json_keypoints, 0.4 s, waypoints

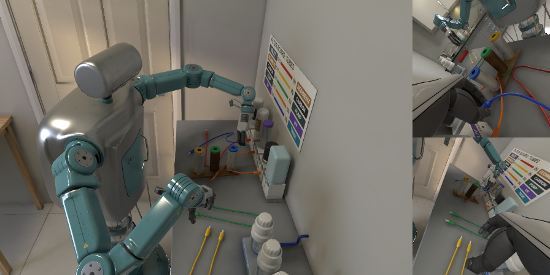R 421 -192 185, 0 -1 -100, 42 91 -1, 58, tips 15 10 124, 21 83 125, 4 83 125. L 537 320 114, 12 -1 -99, 10 99 0, 8, tips 16 -36 124, 21 -59 125, 5 -60 125. Base. Camera 511 -812 928, -10 81 -58, 99 15 3
{"right": {"points": [420.8, -191.1, 304.6, 404.5, -227.4, 184.9, 437.3, -156.3, 184.4], "thumb": [15.2, 9.8, 124.4], "index": [20.9, 83.0, 125.3], "middle": [4.4, 83.2, 125.0]}, "left": {"points": [523.1, 321.0, 233.4, 538.5, 334.0, 114.2, 535.7, 306.1, 114.1], "thumb": [15.6, -36.5, 124.0], "index": [20.5, -59.4, 124.8], "middle": [4.5, -59.7, 124.9]}, "base": [0.0, 0.0, 0.000]}

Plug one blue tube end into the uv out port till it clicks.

{"right": {"points": [420.7, -191.2, 304.9, 404.4, -227.6, 185.1, 437.2, -156.4, 184.7], "thumb": [15.4, 9.8, 124.4], "index": [21.0, 83.5, 125.2], "middle": [4.4, 83.1, 125.0]}, "left": {"points": [543.1, 290.3, 178.7, 557.1, 303.5, 59.8, 561.3, 283.9, 59.8], "thumb": [19.1, -73.5, 104.0], "index": [19.9, -34.8, 112.3], "middle": [4.9, -45.9, 118.3]}}
